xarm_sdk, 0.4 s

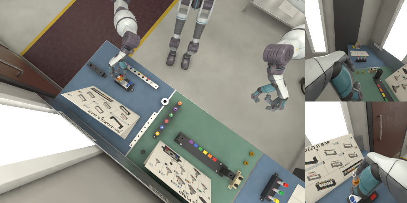R 701 -389 995, 64 25 -73, 36 -93 0, 24, tips 21 27 153, 22 88 155, 8 54 91. L 733 405 1215, 60 -22 -77, -35 -94 0, 25, tips 24 -27 133, 25 -89 136, 9 -55 93. Base. Camera 990 -75 2014, -18 -6 -98, -25 97 -1
right.set_servo_cartesian([700.8, -389.2, 994.7, 179.9, -43.0, 21.3])
right.set_gripper_position(169)
right.move_thumb(21.3, 27.3, 153.3)
right.move_index(22.1, 88.5, 154.6)
right.move_middle(8.4, 54.1, 91.0)
left.set_servo_cartesian([732.8, 405.5, 1215.4, -179.8, -40.1, -20.6])
left.set_gripper_position(178)
left.move_thumb(24.0, -26.6, 133.2)
left.move_index(24.7, -89.1, 135.7)
left.move_middle(8.7, -54.6, 92.8)
base.move(0.0, 0.0, 0.0)

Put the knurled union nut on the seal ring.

right.set_servo_cartesian([665.3, -403.1, 1024.2, 179.9, -43.0, 21.3])
right.set_gripper_position(165)
right.move_thumb(21.4, 28.0, 153.4)
right.move_index(21.6, 88.1, 154.5)
right.move_middle(8.4, 54.1, 93.0)
left.set_servo_cartesian([732.5, 405.4, 1215.7, -179.8, -40.1, -20.6])
left.set_gripper_position(174)
left.move_thumb(24.0, -26.5, 133.2)
left.move_index(24.7, -89.1, 135.6)
left.move_middle(8.7, -54.6, 92.9)
